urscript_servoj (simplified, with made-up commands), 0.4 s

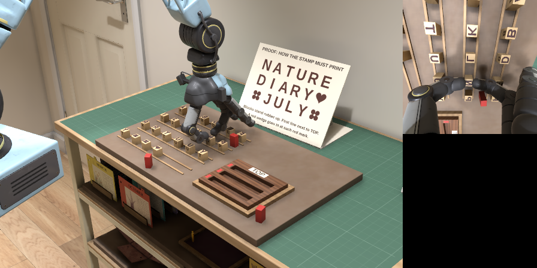R joints 14 36 -5 118 6 24 -6, 614 -174 40, 4 -1 -100, 96 -29 4, 11, tips 0 -20 157, 30 116 164, 0 14 159, -30 116 164. Torso joints 540. Camera -443 -854 695, 74 49 -46, 53 -84 -5
servoj([0.2378, 0.6246, -0.0797, 2.0580, 0.1050, 0.4245, -0.1010])
rq_move(237)
set_thumb([0.000, -0.020, 0.157])
set_index([0.030, 0.116, 0.164])
set_middle([0.000, 0.014, 0.159])
set_ring([-0.030, 0.116, 0.164])
set_torso([0.540])

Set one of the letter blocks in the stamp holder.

servoj([0.2408, 0.5946, -0.0837, 2.0617, 0.1007, 0.4503, -0.1036])
rq_move(255)
set_thumb([0.000, -0.018, 0.157])
set_index([0.030, 0.118, 0.162])
set_middle([0.000, 0.011, 0.159])
set_ring([-0.030, 0.118, 0.162])
